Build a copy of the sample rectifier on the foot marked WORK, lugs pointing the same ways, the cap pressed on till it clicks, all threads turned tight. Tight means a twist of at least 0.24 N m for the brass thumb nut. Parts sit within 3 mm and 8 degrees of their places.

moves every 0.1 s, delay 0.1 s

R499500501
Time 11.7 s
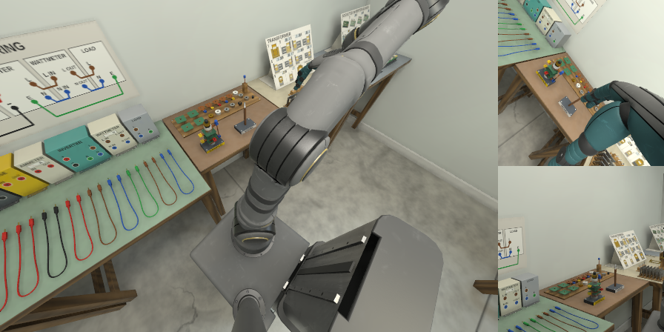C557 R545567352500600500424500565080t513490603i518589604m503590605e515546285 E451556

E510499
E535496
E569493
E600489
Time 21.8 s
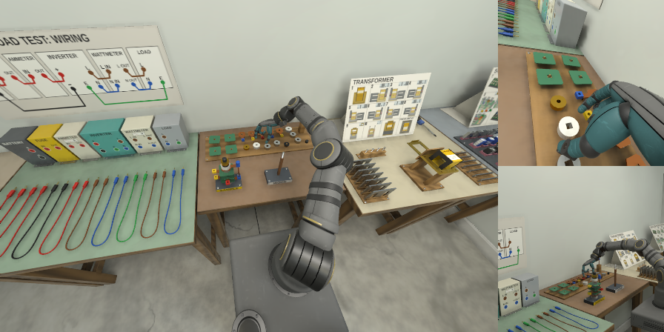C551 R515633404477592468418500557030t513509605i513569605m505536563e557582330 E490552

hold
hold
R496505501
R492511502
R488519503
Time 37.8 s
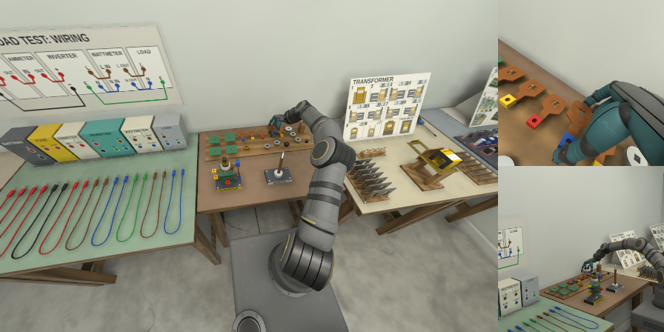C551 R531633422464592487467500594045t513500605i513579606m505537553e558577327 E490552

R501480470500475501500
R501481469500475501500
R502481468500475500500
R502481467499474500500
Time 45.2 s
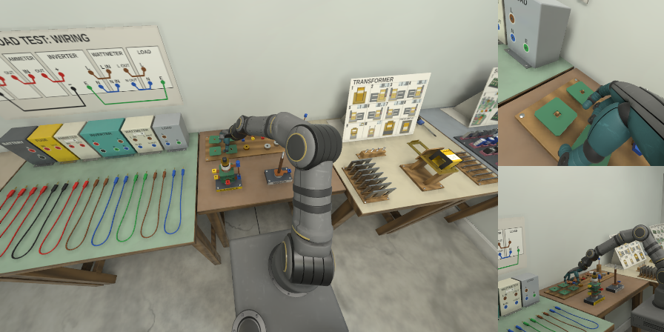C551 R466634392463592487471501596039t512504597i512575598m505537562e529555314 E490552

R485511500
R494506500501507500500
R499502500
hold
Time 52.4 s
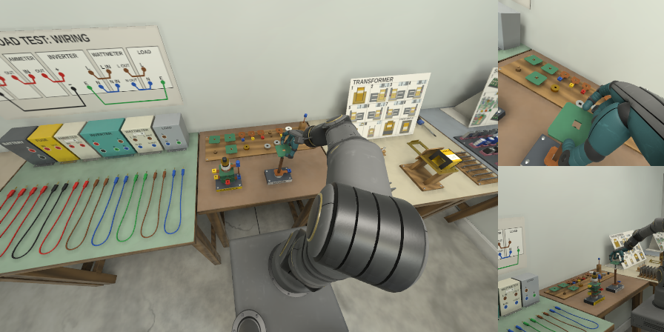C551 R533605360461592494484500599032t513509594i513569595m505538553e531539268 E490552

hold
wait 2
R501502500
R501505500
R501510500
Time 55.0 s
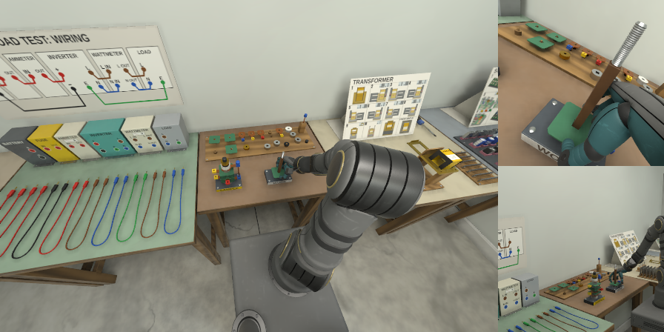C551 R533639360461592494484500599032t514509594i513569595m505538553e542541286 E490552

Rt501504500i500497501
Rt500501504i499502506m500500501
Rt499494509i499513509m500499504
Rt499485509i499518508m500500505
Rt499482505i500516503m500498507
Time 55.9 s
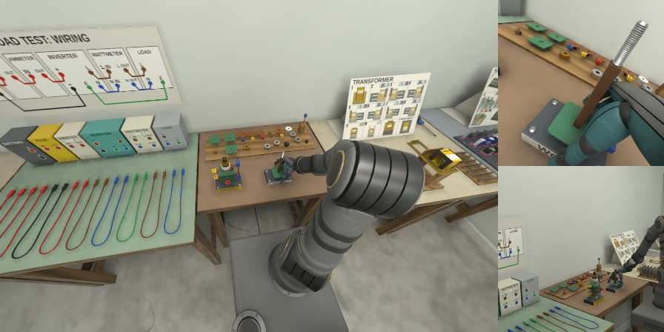C551 R533639360461592494484500599059t513491604i513589604m505537562e542541286 E490552

hold
R505496503t500509501i500495501
R512488507500499500500t500515501i500490501
R518481516500497500500t500515501i500489501
R519477530500496500500t500511500i500488500
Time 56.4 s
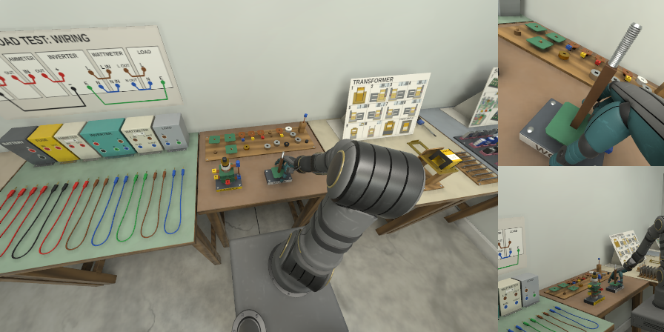C551 R535637361462592494483500599046t513500605i513581605m505537563e542541286 E490552

R514480544500494500500t500505500i500487500
R504487554500493500500t500506500i500494500
R493495559500493500500i500495500
R484502560500493500500m500500499
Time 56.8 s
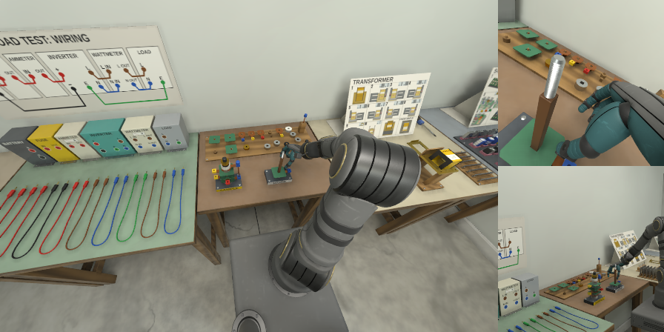C551 R539631375462592491476500597032t513509605i513569605m505537563e547544296 E490552

R478506559500494500500t500499500m500499500
R476509556500494500500t499500500i500498500
R477511548501495500500t500505500i500494500m500500499
R481512538t500501500i500498500m500501500
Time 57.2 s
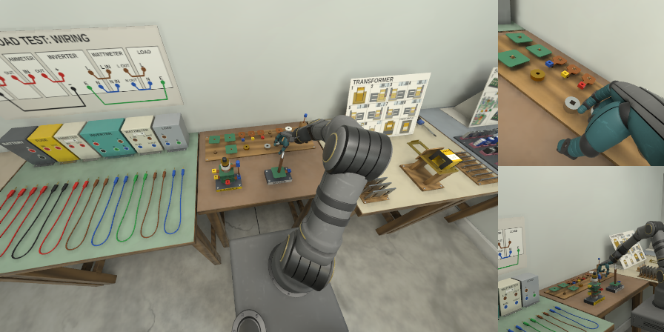C551 R532633393463592487469501595029t513510605i513567605m505536562e549553310 E490552

R487510526501498500500t500506499i500495499m500500499
Rt500499500i500503500m500500501
R497502506
hold
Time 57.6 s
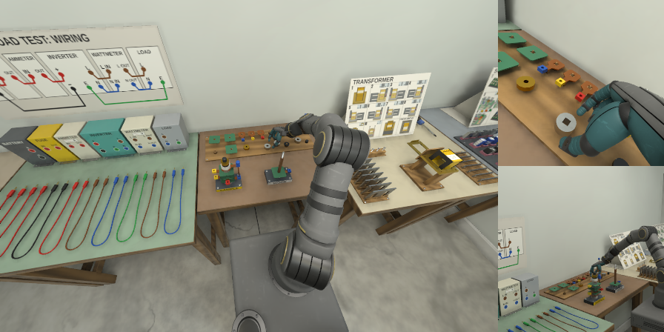C551 R528636402463592487467501594024t513514604i513565605m505537562e549557316 E490552

hold
R500500500
R500501500
R495505503
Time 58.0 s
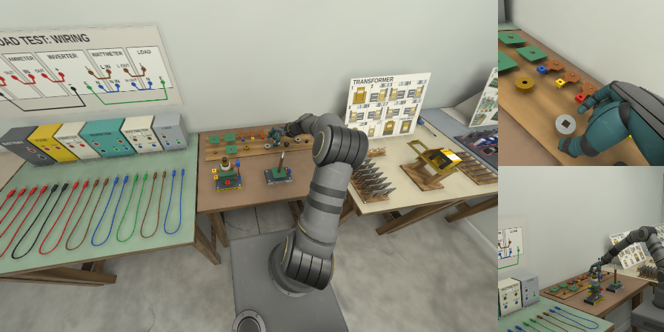C551 R528636402463592487467500594027t513512605i513567605m505537563e549557316 E490552

R490511505
R489518505
R493522504
R497517502
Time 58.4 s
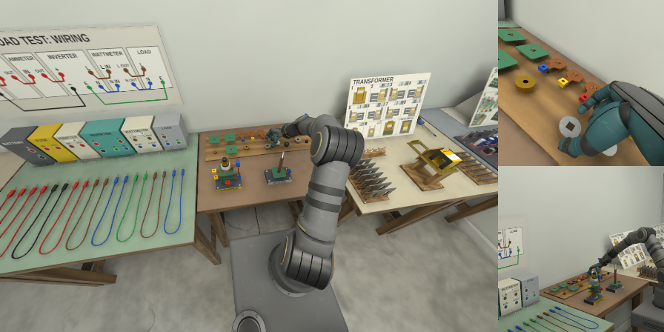C551 R525641403463592487467500594027t513512605i513567605m505537563e549560318 E490552

R499509501
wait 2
R500500500
hold
Rt500506500i500495500
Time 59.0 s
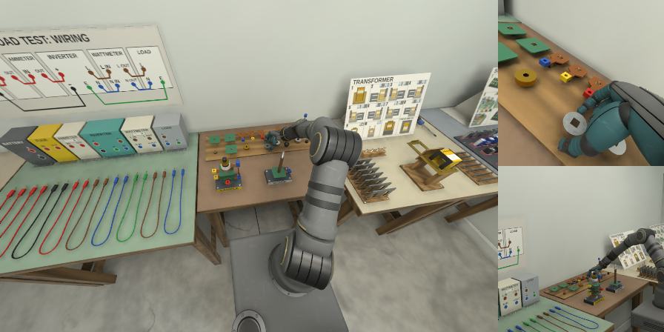C551 R525644404463592487467500594027t513512605i513567605m505537563e549561319 E490552

Rt500512500i500489500
Ri500488500
Rt500504499i500497499m500500499
Rt501507498i501494498m500500498
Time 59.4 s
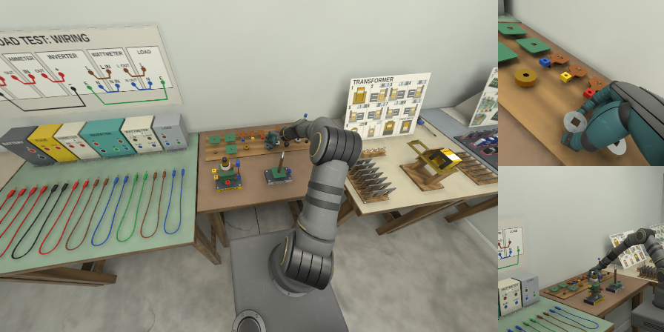C551 R525644404463592487467500594016t513519605i513560606m505537562e549561319 E490552

Rt501511497i501490497m500500497
Ri501490498
Ri501490498m500500497
hold
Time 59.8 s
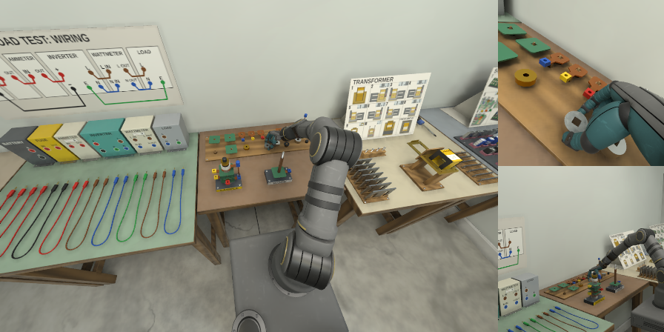C551 R525644404463592487467500594015t513521604i513559605m505537559e549561319 E490552

Rm500500497
hold
hold
R501494499m500500497
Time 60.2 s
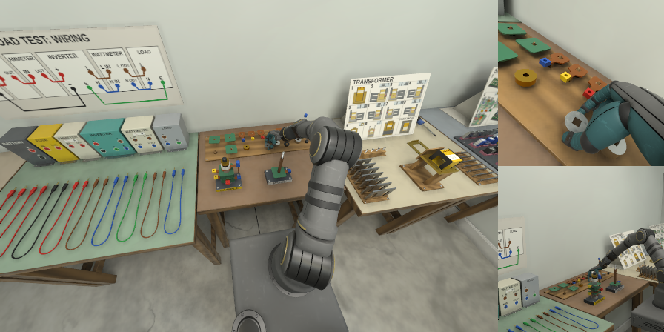C551 R525644404463592487467500594015t513521604i513559605m505537557e549561319 E490552

R501484497
R503471491
R505458482500501500500
R508450472m500501498
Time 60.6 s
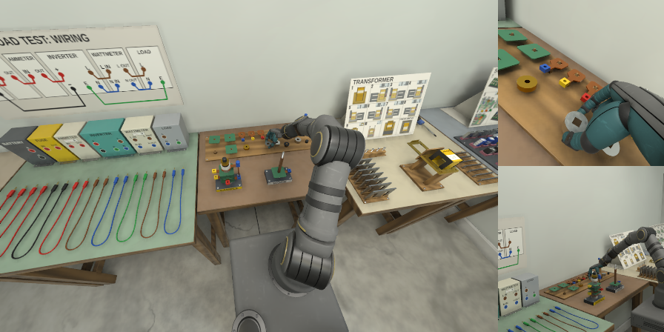C551 R526636401463592487467500594015t513521604i513559605m505537554e548557315 E490552

R510446464
R511447458500501500500
R512449454
R512452450499501500500
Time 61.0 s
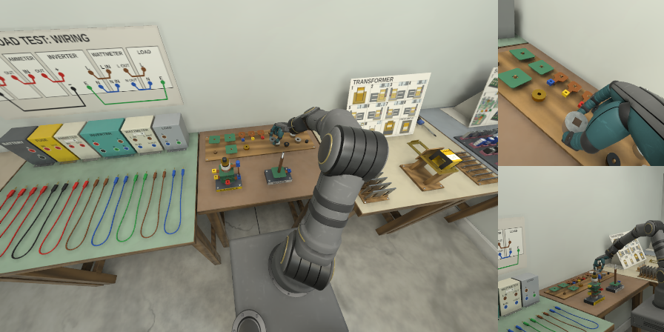C551 R529619389463592488469499595015t513521604i513559605m505538552e545546299 E490552

R511454448499501500500
R510457446499501500500
R510461445499501500500
R508472450499501500500
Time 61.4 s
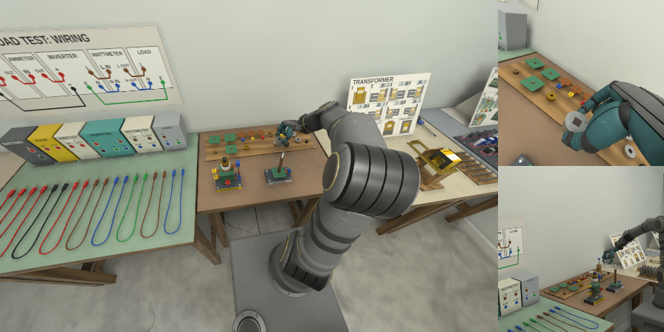C551 R533604371463592489470499595015t513521604i513559605m505538552e538540281 E490552

R506489460499501501500
R504501474
R502505487
hold
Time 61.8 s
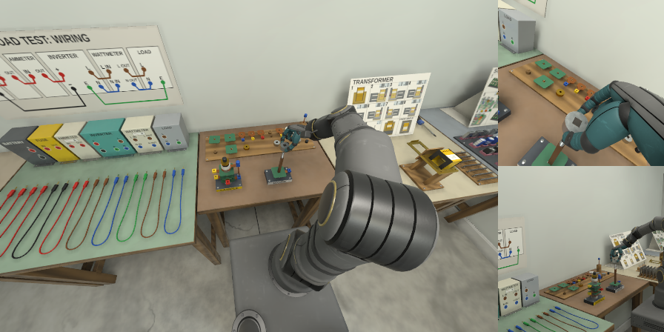C551 R534602361462592489471500596015t513521604i513559605m505538552e535539272 E490552

hold
hold
R500502499500505499500
R499505498500510499500
R499511498500510500500
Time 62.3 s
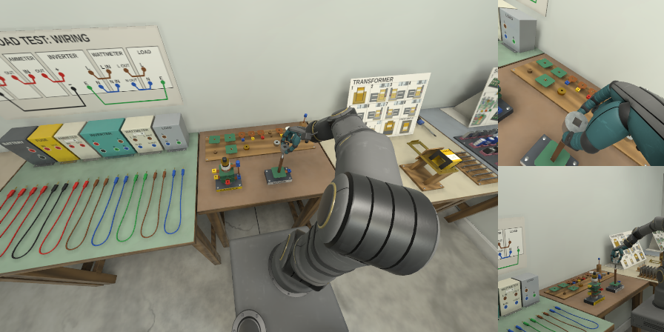C551 R534603360462592490473500596015t513521604i513559605m505538552e534539270 E490552

R500515499
R500519501
R500520501
R500521501
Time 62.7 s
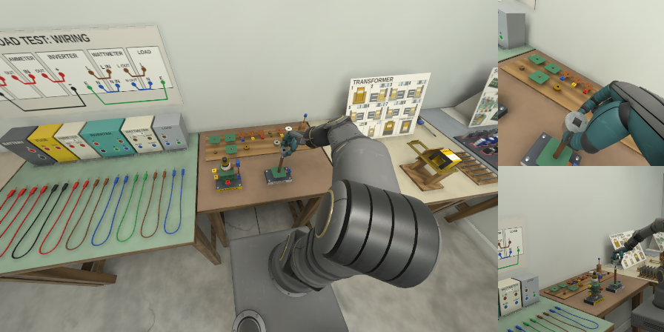C551 R534608360461592492480500598015t513521604i513559605m505538552e534539270 E490552

R500521501
R501523500
R501526500
R501532500
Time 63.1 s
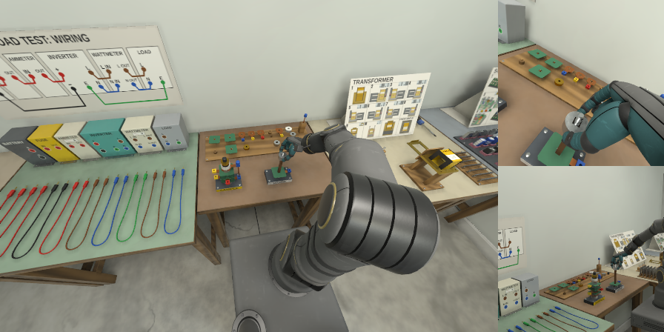C551 R534615360461592492480500598015t513521604i513559605m505538552e535539273 E490552

R500538501
R500541501
R500542500t499509498
R500536500
